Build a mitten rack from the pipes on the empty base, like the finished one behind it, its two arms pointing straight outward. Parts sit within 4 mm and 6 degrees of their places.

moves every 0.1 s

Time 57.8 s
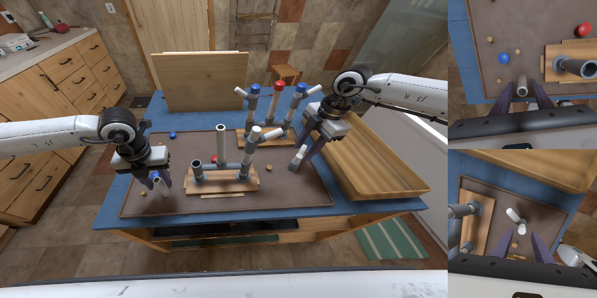C550 R577610337495600498522500403049e624532278 L450619309500600500599500514049e385540275 E498550

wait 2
L500500500500500500460
L500500500500500500460
L500500500500500500460
hold
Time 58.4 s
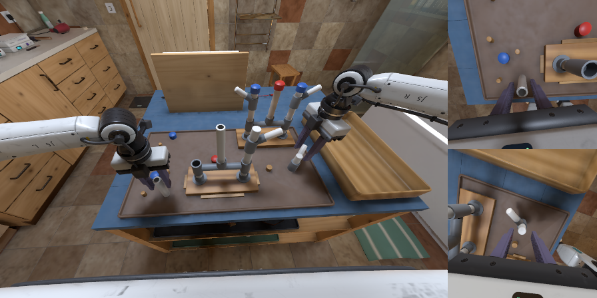C550 R577610337495600498522500403049e624532278 L450620309500600500599500514033e385540275 E498550

L500500500500500500460
L500500500500500500476
hold
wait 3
L500493500
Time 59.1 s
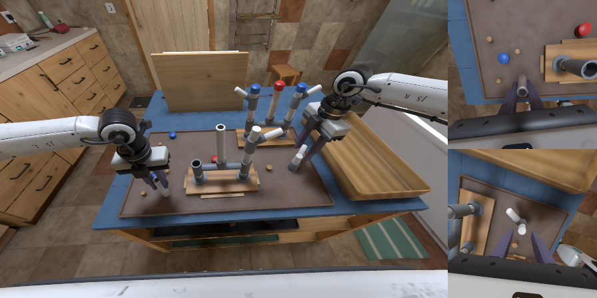C550 R577610337495600498522500403049e624532278 L450619309500600500599500514024e385540275 E498550

L500485500
L500480500
L500476500500500500500
L504466502500498500500
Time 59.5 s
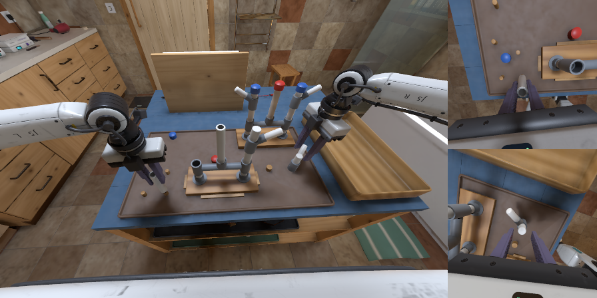C550 R577610337495600498522500403049e624532278 L450611309500600500599500514024e384537274 E498550

L510458504500496500500
L518456507500494500500
L526458511499493500500e521477520
L532463514499492500500
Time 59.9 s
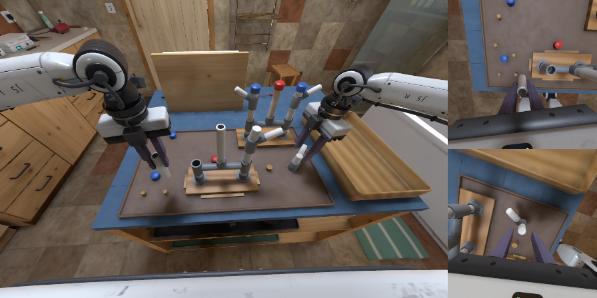C550 R577609337495600498522500403049e624532278 L460590313500600500597500524024e390528280 E498550

L537468516500492500500
L540474517500492500500
L539481517501492500500
L531494513501493500500
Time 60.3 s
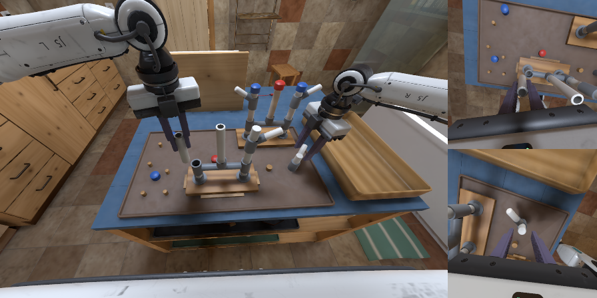C550 R577609337495600498522500403049e624532278 L477579320499600500593501536024e406521291 E498550

L522504509501495499500
L511510505
L503511502
L500509500500500500500
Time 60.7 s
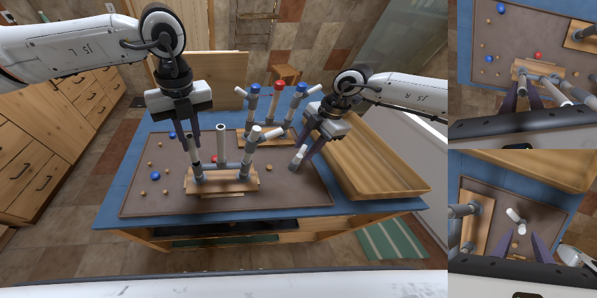C550 R577609337495600498523500403049e624532278 L481583322500600500592500539024e412522294 E498550

L500505500
L500502500
hold
hold
L500503500
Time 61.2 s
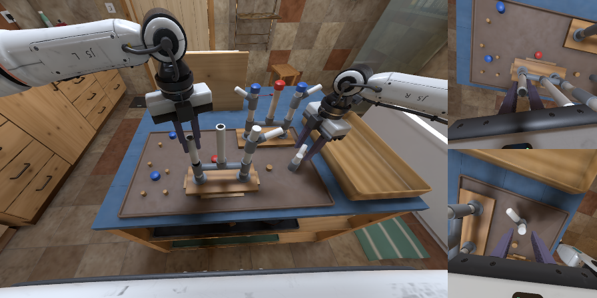C550 R577609337495600498522500403049e624532278 L481584322500600500592500539024e412523294 E498550

L500506501500499499500
L500508501500497499500
L500507500500495500500
L500506499500490500500
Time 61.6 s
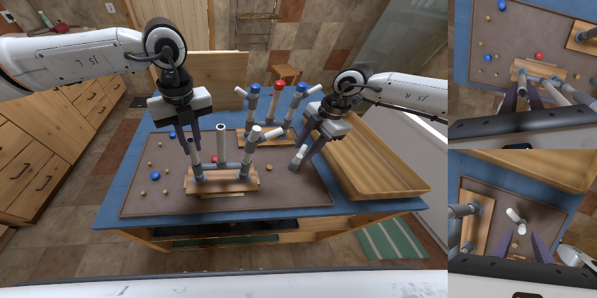C550 R577609337495600498522500403049e624532277 L481587322500600500590500543024e411524294 E498550

L500506499500485500500
L500509500500486500500
L500512500500489500500
L500512500500494500500
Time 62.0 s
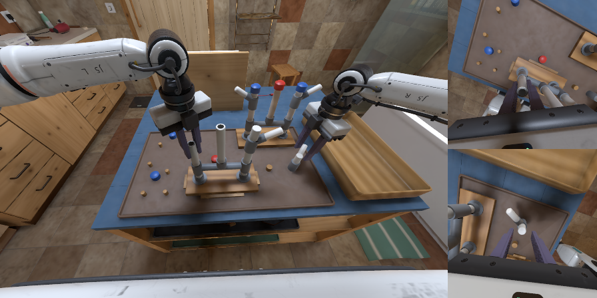C550 R577609337495600498522500403049e624532277 L481591322500600500580500560024e411526294 E498550

L500510500
L500506500
L500502500500500500500
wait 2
L500501500500500500521
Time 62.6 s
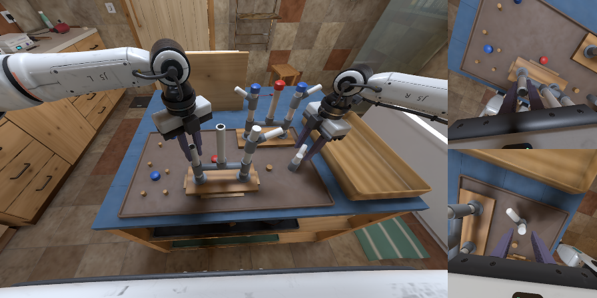C550 R577609337495600498522500403049e624532278 L481594322500600500579500562024e411527294 E498550

hold
hold
hold
hold
hold
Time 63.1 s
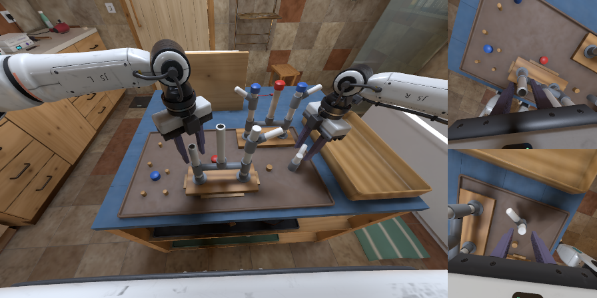C550 R577609337495600498522500403049e624532278 L481594322500600500579500562045e411527294 E498550

L500494500
L500484500e501490499
L500475500e501485498
L500469500e502483498
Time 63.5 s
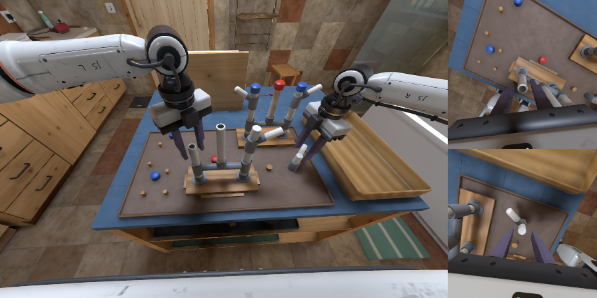C550 R577609337495600498522500403049e624532278 L481588322500600500579500562045e411523294 E498550

L498473505499502500514
L495485513498505499500
L493500523497509499500
L495515533496513499500
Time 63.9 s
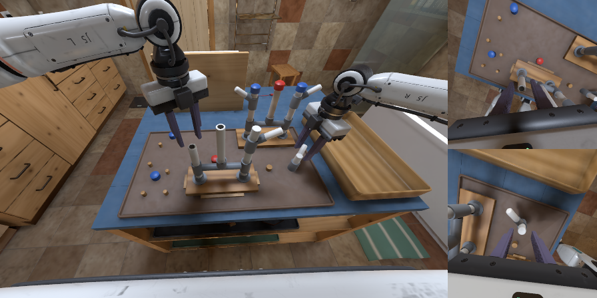C550 R577609337495600498522500403049e624532278 L479581328501600497583500555052e412521294 E498550

L502526536495515498500
L510534532495516498500
L517538526496516499500
L522540519496516498500
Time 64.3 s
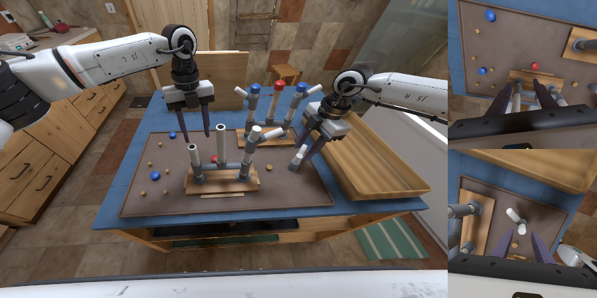C550 R577609337495600498522500403049e624532277 L483595341502599488594502534059e425530300 E498550

L525542514496516498500
L525544509496515498500
L521543505497514498500
L514539502498511499500
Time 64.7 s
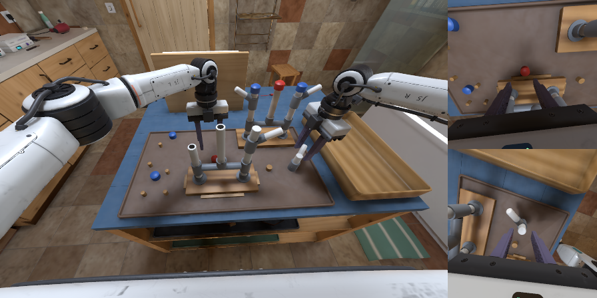C550 R577609337495600498522500403049e624532278 L492611345502598481599501514059e443541302 E498550

L508531501499506499500
L503521500
L501512500501501500500
L500507501
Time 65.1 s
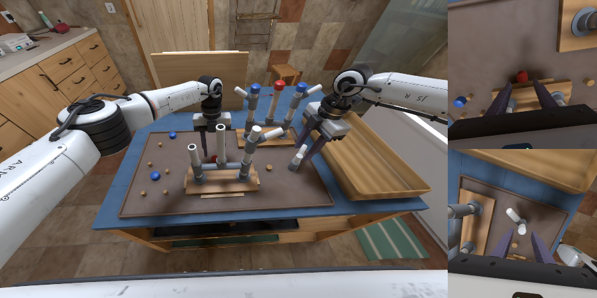C550 R577609337495600498523500403049e624532278 L495624346501598479600500505059e448546301 E498550

L500503501
hold
hold
hold
L501509500
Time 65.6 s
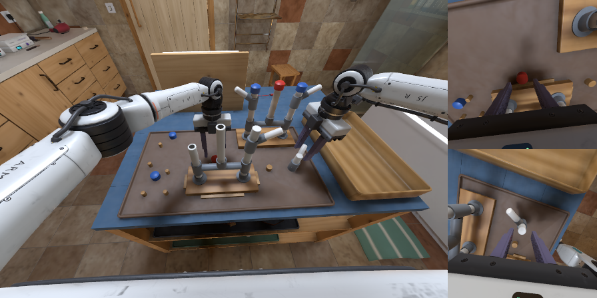C550 R577609337495600498522500403049e624532278 L495624346501598479600500505059e448547301 E498550

L501518499
L501520499
L500517500
L500510500
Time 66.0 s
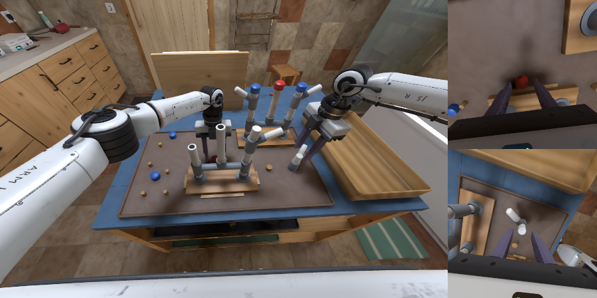C550 R577609337495600498522500403049e624532278 L495632346501598479600500505059e451551300 E498550

hold
hold
L500500500500500500460
L500500501500500500460
L500500500500500500460
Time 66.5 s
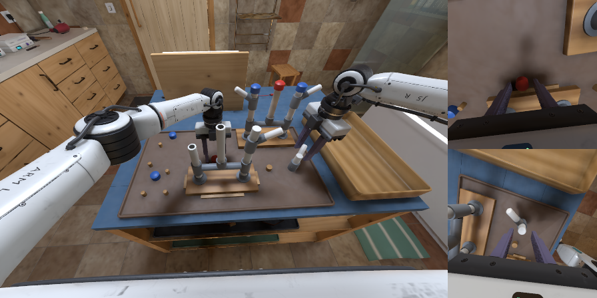C550 R577609337495600498522500403049e624532278 L495633346501598479600500505059e451551300 E498550

L500500500500500500460
L500500500500500500490
L500500500500500500490
L500500500500500500490
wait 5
